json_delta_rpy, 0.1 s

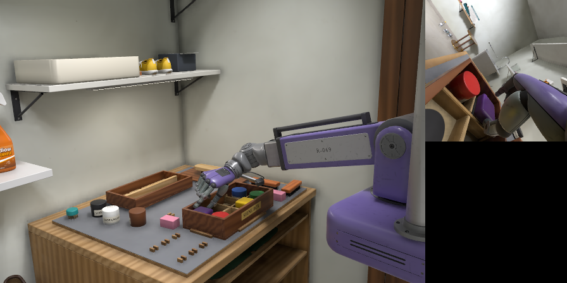R 576 180 78, 29 47 -83, -21 88 42, 32, tips 15 12 122, 15 83 123, 6 36 87, -9 32 78, -18 32 70. Base. Camera -305 890 535, 74 -63 -22, -66 -75 -3

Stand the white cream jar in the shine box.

{"arm": {"position": {"x": 0.2, "y": 0.8, "z": 0.9}}}
